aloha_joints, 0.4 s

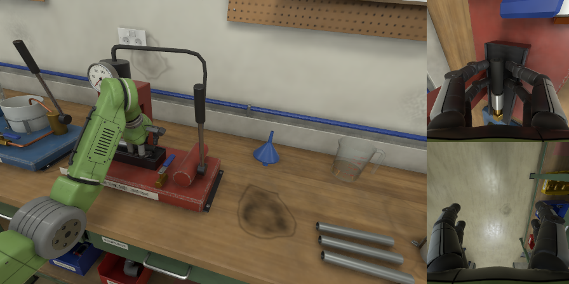R joints -30 76 0 39 113 156 53, 626 113 959, 0 0 -100, 0 100 0, 126, tips 18 -74 147, 18 74 147, -18 74 147, -18 -74 147. L joints 84 9 69 60 119 141 128, 112 748 974, -5 48 -88, 1 -88 -48, 27, tips 18 20 145, 18 -23 146, -18 -22 147, -18 20 146. Torso joints 570. Camera 458 204 1379, -18 84 -51, 96 26 8
[1.471, 0.163, 1.203, 1.047, 2.075, 2.469, 2.240, 0.21, 0.018, 0.020, 0.145, 0.018, -0.023, 0.146, -0.018, -0.022, 0.147, -0.018, 0.020, 0.146, -0.515, 1.329, 0.005, 0.685, 1.979, 2.717, 0.924, 1.00, 0.018, -0.074, 0.147, 0.018, 0.074, 0.147, -0.018, 0.074, 0.147, -0.018, -0.074, 0.147, 0.570]

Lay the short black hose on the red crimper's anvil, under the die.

[1.471, 0.162, 1.202, 1.048, 2.076, 2.467, 2.241, 0.54, 0.019, 0.045, 0.146, 0.018, -0.041, 0.147, -0.018, -0.040, 0.147, -0.018, 0.050, 0.145, -0.516, 1.332, 0.003, 0.684, 1.981, 2.714, 0.926, 1.00, 0.018, -0.074, 0.147, 0.018, 0.074, 0.147, -0.018, 0.074, 0.147, -0.018, -0.074, 0.147, 0.570]
